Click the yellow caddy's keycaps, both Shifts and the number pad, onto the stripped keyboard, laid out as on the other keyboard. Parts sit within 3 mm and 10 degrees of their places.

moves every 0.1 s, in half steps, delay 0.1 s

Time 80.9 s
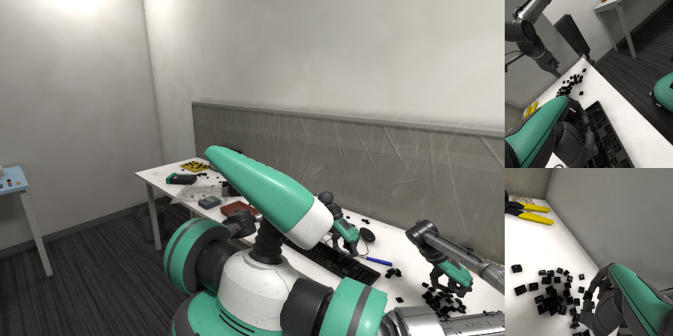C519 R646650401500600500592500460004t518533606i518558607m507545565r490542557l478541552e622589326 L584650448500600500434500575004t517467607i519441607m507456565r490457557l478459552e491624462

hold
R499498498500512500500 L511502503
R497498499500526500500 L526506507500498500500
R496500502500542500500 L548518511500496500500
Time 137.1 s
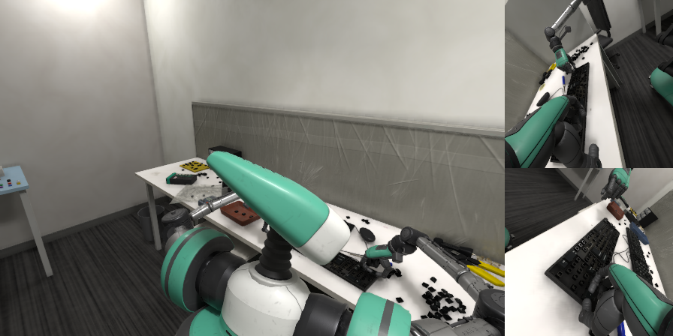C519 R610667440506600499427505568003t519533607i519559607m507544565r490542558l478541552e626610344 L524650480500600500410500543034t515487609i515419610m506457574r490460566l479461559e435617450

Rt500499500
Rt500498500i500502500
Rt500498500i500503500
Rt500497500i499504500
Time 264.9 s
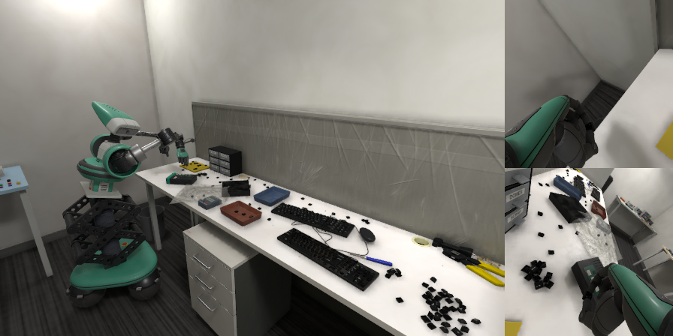C519 R378649703500600500545500411003t519533606i519559608m507544565r490542557l478541552e370580645 L321649772500600500545500411003t518466606i519440607m507455564r490458557l478459552e248595758

B492431507
B492429507
B492427507
B491426507
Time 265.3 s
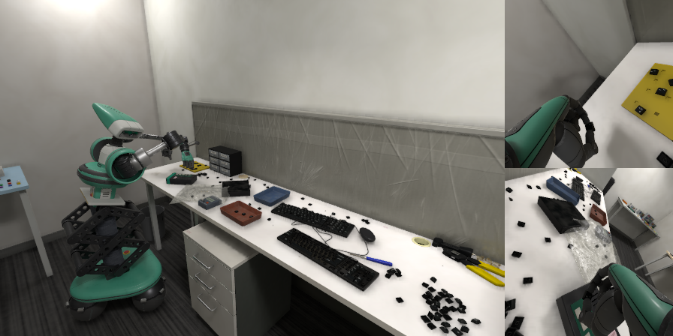C519 R392649681500600500547500412003t519533606i519559608m507544565r490542557l478541552e385580622 L334649749500600500547500412003t518466606i519440607m507455564r490458557l478459552e262595733

B491425508
B491425508
B492426508
B492426507
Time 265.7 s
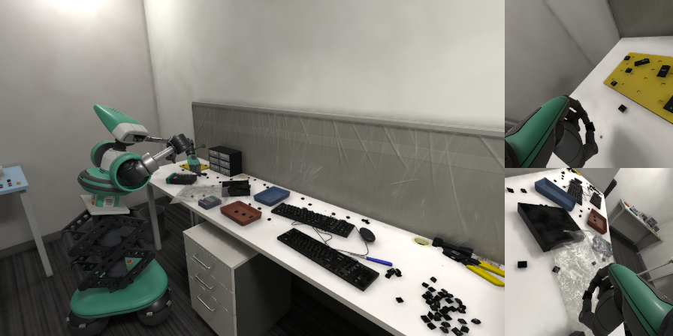C519 R408649657500600500549500413003t519533606i519559608m507544565r490542557l478541552e403580598 L349649724500600500549500413003t518466606i519440607m507455564r490458557l478459552e277595706

B492427507
B492428507
B492430508
Rt499503499i500496498 B492432507
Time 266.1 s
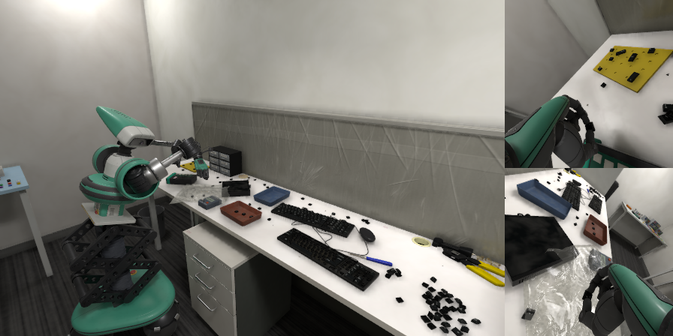C519 R425649634500600500551500414003t519533606i519559608m507544565r490542557l478541552e421580576 L364649700500600500550500414003t518466606i519440607m507455564r490458557l478459552e292595681

L498500501 B492435507
B492438506
B493441506
B494444506
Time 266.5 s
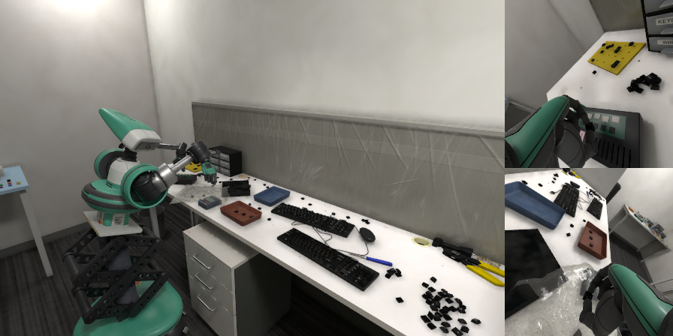C519 R440649614500600500552500415003t518533606i518559608m507544565r490542557l478541552e437580555 L378649678500600500552500415003t518466606i519440607m507455564r490458557l478459552e306595658

B494448506
B494452505
B495457504
B495461504
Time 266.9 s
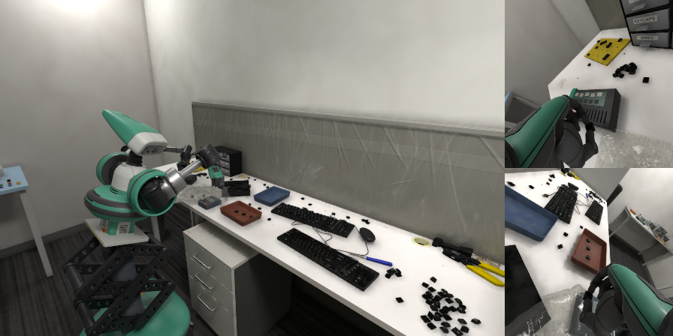C519 R453649598500600500554500416003t518533606i518559608m507544565r490542557l478541552e450581539 L389649661500600500554500416003t518466606i519440607m507455564r490458557l478459552e318595639

B496466503
B496470503
B497476503
B498481502
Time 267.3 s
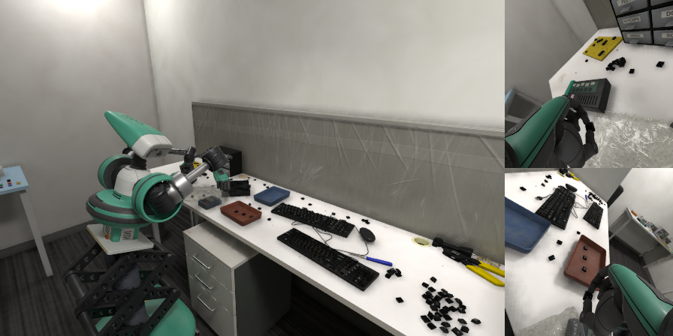C519 R460649588500600500555500416003t518533606i518559608m507544565r490542557l478541552e459580528 L396649651500600500554500416003t518466606i519440607m507455564r490458557l478459552e326595627

B499486501
B499491501
hold
B499497500
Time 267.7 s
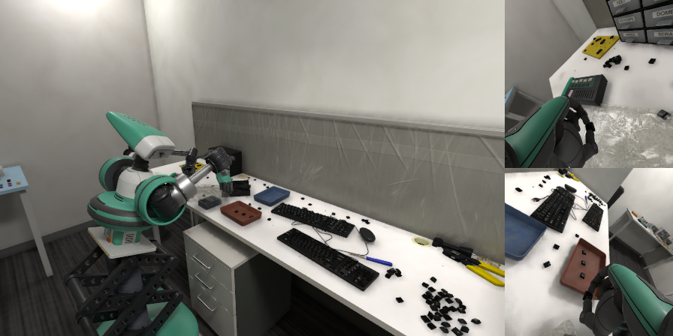C519 R465649583500600500555500417003t518533606i518559608m507544565r490542557l478541552e463580524 L401649645500600500555500416003t518466606i519440607m507455564r490458557l478459552e329595622

B499493500
B499487501
B498481502
B497476502
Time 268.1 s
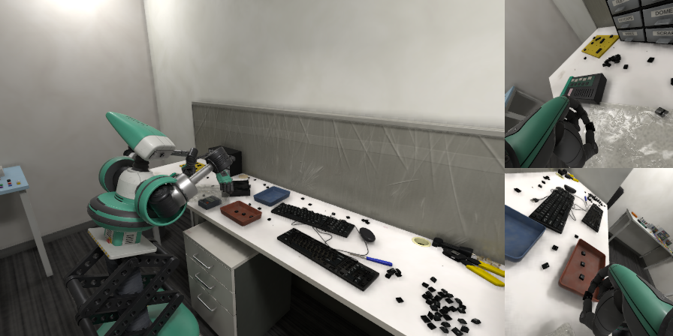C519 R466649581500600500555500417003t518533606i518559608m507544565r490542557l478541552e465580522 L401649643500600500555500416003t518466606i519440607m507455564r490458557l478459552e331595620

B496471503
B496466503
B496462504
B495457504
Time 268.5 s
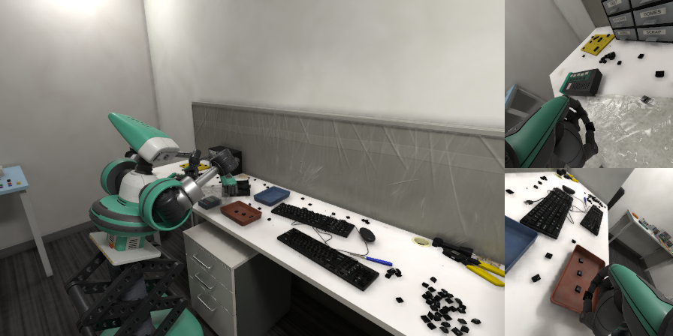C519 R473649573500600500556500417003t518533606i518559608m507544565r490542557l478541552e472580513 L408649634500600500556500417003t518466606i519440607m507455564r490458557l478459552e338595610

B495453504
B494449505
B494445505
B493441506
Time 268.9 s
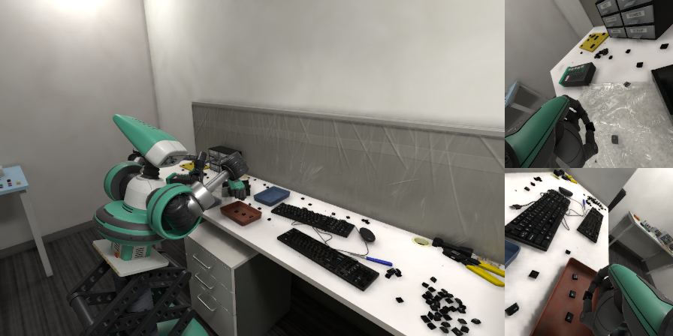C519 R483649561500600500557500418003t518533606i518559608m507544565r490542557l478541552e485580500 L418649622500600500556500417003t518466606i519440607m507455564r490458557l478459552e349595595

B493438506
B492436506
B492433506
B492431506
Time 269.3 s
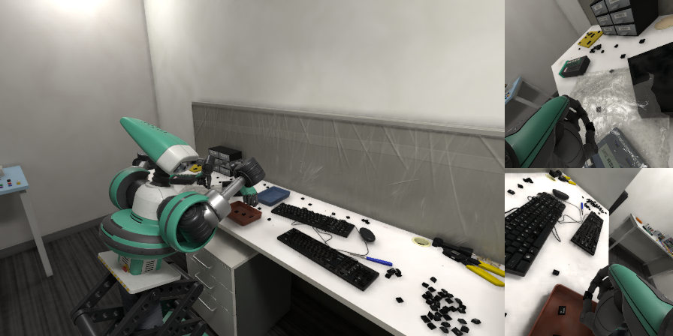C519 R498649544500600500558500419003t518533606i518559608m507544565r490542557l478541552e501580482 L432649603500600500558500418003t518466606i519440607m507455564r490458557l478459552e364595575

B492429506
B492428506
B492427507
B492426507
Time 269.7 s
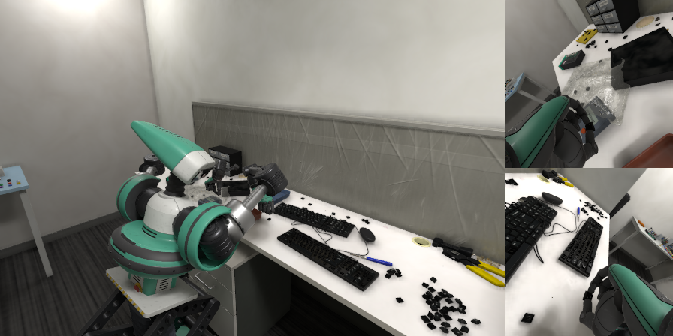C519 R516649523500600500560500420003t518533606i518559608m507544565r490542557l478541552e521580461 L449649582500600500559500419003t518466606i519440607m507455564r490458557l478459552e382595552

B492425507
B492425507
B491426507
B491427507
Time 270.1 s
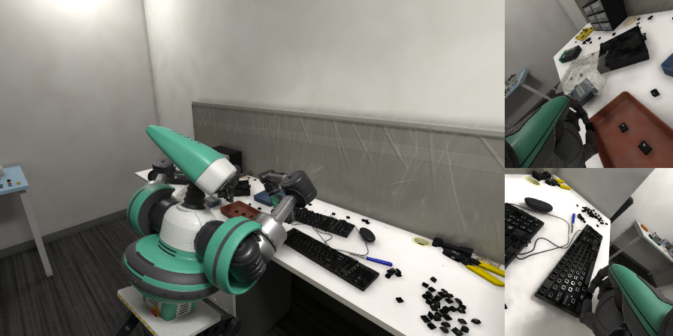C519 R536649502500600500561500421003t518533606i518559608m507544565r490542557l478541552e542580441 L467649559500600500561500421003t518466606i519440607m507455564r490458557l478459552e401595528

B492428507
B492430506
B492432506
B492434506
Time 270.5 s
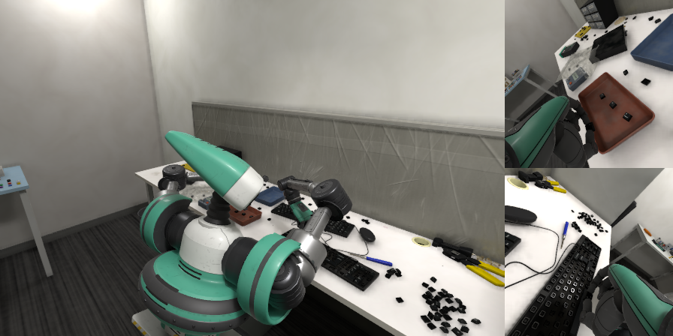C519 R558649480500600500563500422003t518533607i518559608m507544565r490542557l478541552e563580421 L488649535500600500563500422003t518466606i519440607m507455564r490458557l478459552e420595505

B493437506
B493440506
B494443505
B494446505
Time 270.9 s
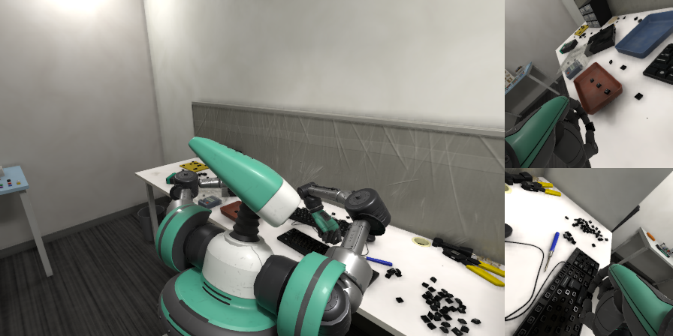C519 R576649462500600500564500423003t518533607i518559608m507544565r490542557l478541552e581580403 L505649516500600500564500423003t518466606i519440607m507455564r490458557l478459552e437595485

B494450504
B495455504
B495460504
B496464504
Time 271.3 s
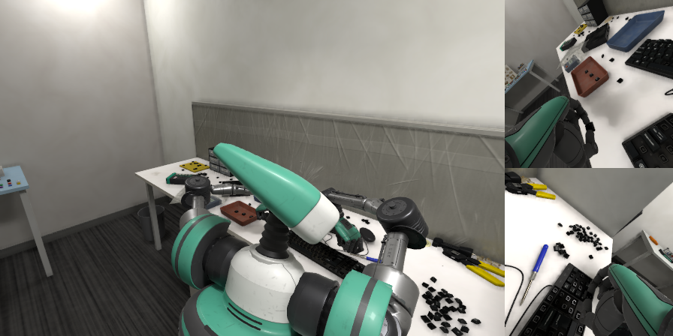C519 R591649448500600500565500424003t518533607i518559608m507544565r490542557l478541552e596580390 L519649502500600500565500424003t518466606i519440607m507455564r490458557l478459552e451595470

B496468503
B497473502
B497479502
B498484502
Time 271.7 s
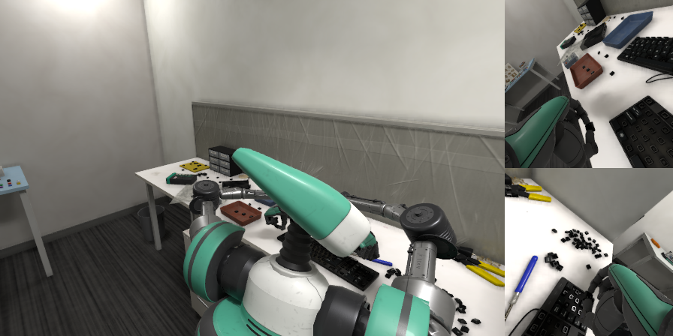C519 R600649440500600500566500425003t518533607i518559608m507544565r490542557l478541552e606580381 L527649492500600500566500425003t518466606i519440607m507455564r490458557l478459552e460595460

B499489501
B500494500
hold
hold
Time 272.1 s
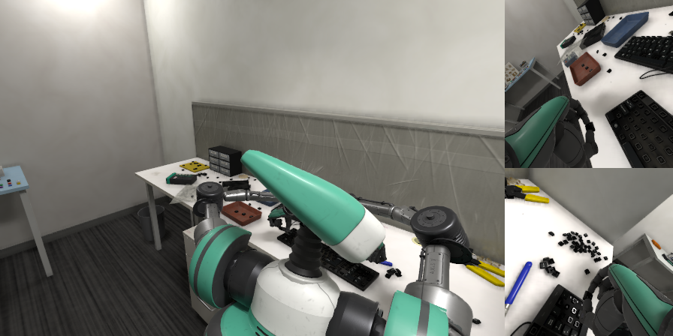C519 R603649437500600500566500425003t518533607i518559608m507544565r490542557l478541552e610580378 L531649489500600500566500425003t518466606i519440607m507455564r490458557l478459552e464595457

hold
hold
hold
R494512496
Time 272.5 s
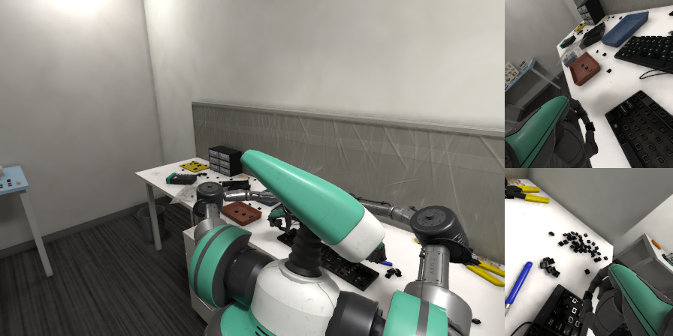C519 R603649437500600500566500425003t518533607i518559608m507544565r490542557l478541552e610580378 L530649489500600500566500425003t518466606i519440607m507455564r490458557l478459552e464595457

R486528494
R483552493
R484568495501500497500
R488564495502502495500
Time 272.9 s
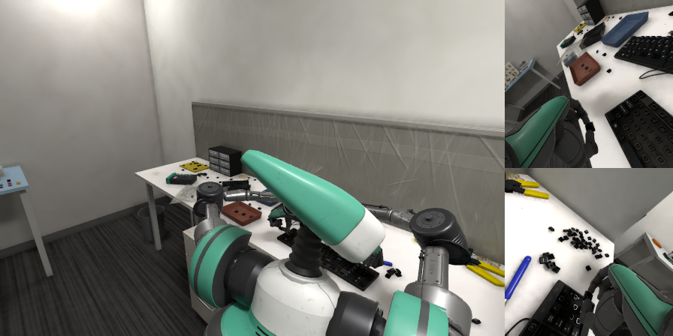C519 R601655436500600500566500425003t518533607i518559608m507544565r490542557l478541552e610583379 L530649489500600500566500425003t518466606i519440607m507455564r490458557l478459552e464595457

R492544497502500495500
R497520499
hold
hold
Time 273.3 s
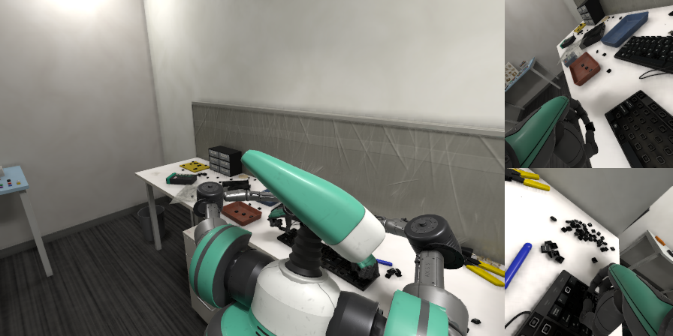C519 R599665435503600501566499425003t518533607i518559608m507544565r490542557l478541552e609588381 L530649489500600500566500425003t518466606i519440607m507455564r490458557l478459552e464595457

hold
hold
hold
hold
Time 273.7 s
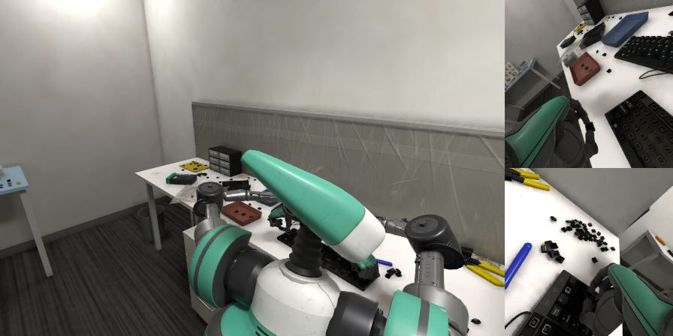C519 R599665435503600501566499425003t518533607i518559608m507544565r490542557l478541552e609588381 L530649489500600500566500425003t518466606i519440607m507455564r490458557l478459552e464595457

hold
R499502503500502500500
R497506504
R497510504
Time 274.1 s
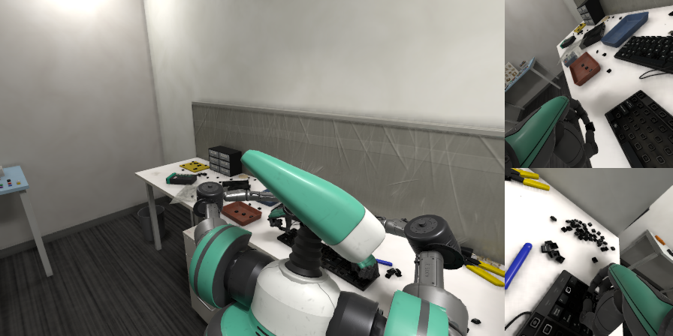C519 R599665436503600501566499425003t518533607i518558608m507544565r490542557l478541552e609588381 L530649489500600500566500425003t518466606i519440607m507455564r490458557l478459552e464595457

R498508501 Lt502497499
hold
R500502500
R500500500
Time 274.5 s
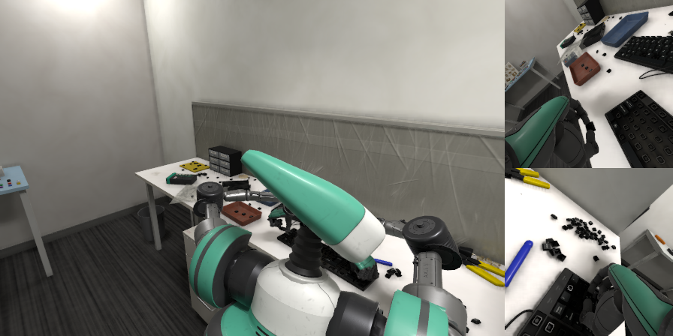C519 R599667436503600501566499425003t518533607i518558608m507544565r490542557l478541552e609589382 L530649489500600500566500425003t519466606i519440607m507455564r490458557l478459552e464595457

hold
hold
R497496499
Re495494503
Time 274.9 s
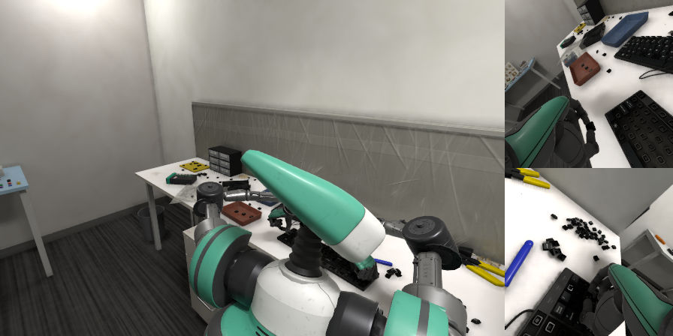C519 R599667436503600501566499425003t518533607i518558608m507544565r490542557l478541552e609589382 L530649489500600500566500425003t519466606i519440607m507455564r490458557l478459552e464595457

R498500501
R500502500
R500502500
hold
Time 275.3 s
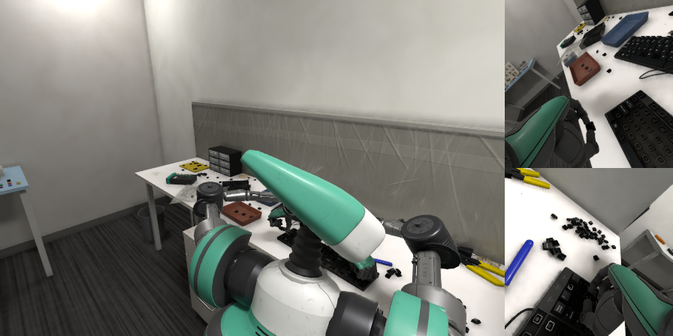C519 R598667436503600501566499425003t518533607i518558608m507544565r490542557l478541552e608589382 L530649489500600500566500425003t519466606i519440607m507455564r490458557l478459552e464595457

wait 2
Rt500502500i500498499 Lt499497498i500504498
Rt500500499i500499500
Rt500499500i500501500
Rt500498500i500502500
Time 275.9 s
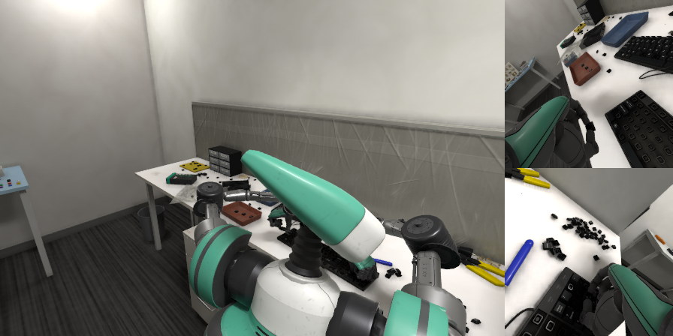C519 R599667436503600501566499425004t517533607i518559608m507544565r490542557l478541552e608589382 L530649489500600500566500425003t519466606i518440607m507455564r490458557l478459552e464595457

Rt500497500i500503499
Rt500497500i500503500
Ri499504500m500500502r500500501l500500501
Rr500500502
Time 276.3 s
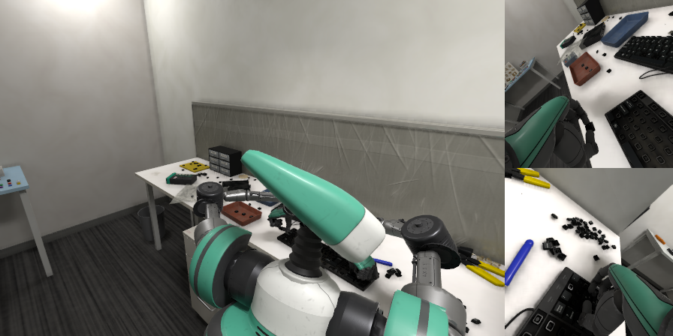C519 R599667436503600501566499425008t517530606i518562607m507544565r490542557l478541552e608589382 L530649489500600500566500425003t518466606i518440607m507455564r490458557l478459552e464595457

Rl500500502
Rr500499501l500499501
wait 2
R501490497499500498500
R504480494495500496500
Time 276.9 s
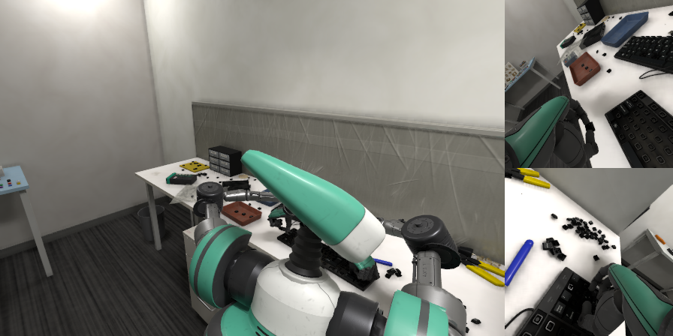C519 R599667436503600501566499425010t518529607i518565608m507544566r490541559l478540554e608589382 L530649489500600500566500425003t518466606i518440607m507455564r490458557l478459552e464595457

R510482488487500493500m500499503r500500502l501500502
R514494484479500490500m500499505r500501503l501499504
R513506486483502493500m500500506r500500504
R506512495r500500503
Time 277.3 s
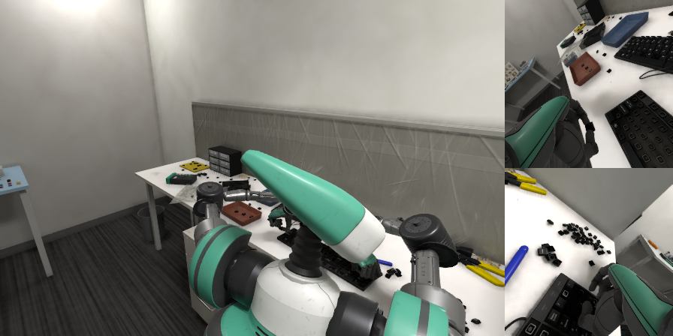C519 R601664434508599493565489425010t518529607i518565608m507543569r490541561l478540556e607589383 L530649489500600500566500425003t518466606i518440607m507455564r490458557l478459552e464595457

R501520497499500498500m500500503l500500502
R499526498r500500502
R500532500
R502538499t500499502
